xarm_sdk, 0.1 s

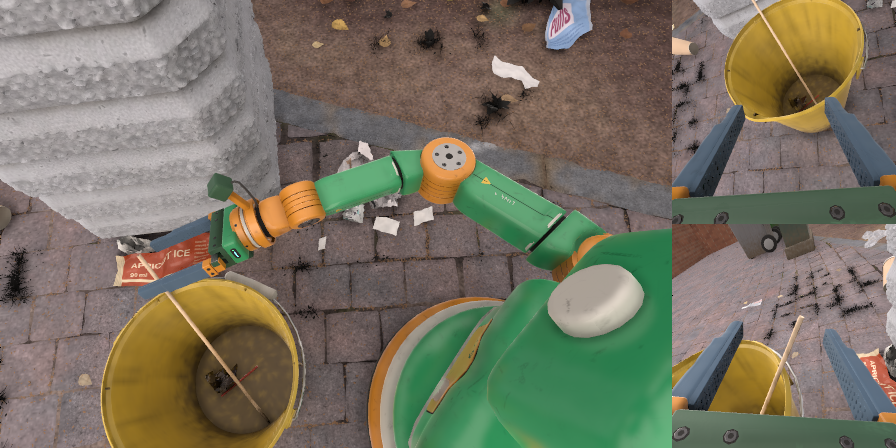R 537 149 318, 54 82 -20, 69 -57 -45, 80. L 256 328 364, 67 -39 -63, -68 -68 -29, 80. Camera 227 98 846, 25 -27 -93, -79 -62 -4
right.set_servo_cartesian([536.6, 148.8, 318.1, -113.9, -60.6, -12.6])
right.set_gripper_position(850)
left.set_servo_cartesian([256.4, 327.8, 364.1, -155.4, -46.0, -63.1])
left.set_gripper_position(850)

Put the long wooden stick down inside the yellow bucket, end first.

right.set_servo_cartesian([519.6, 114.0, 334.7, -113.9, -60.5, -12.6])
left.set_servo_cartesian([256.3, 327.8, 364.1, -155.3, -45.9, -63.2])
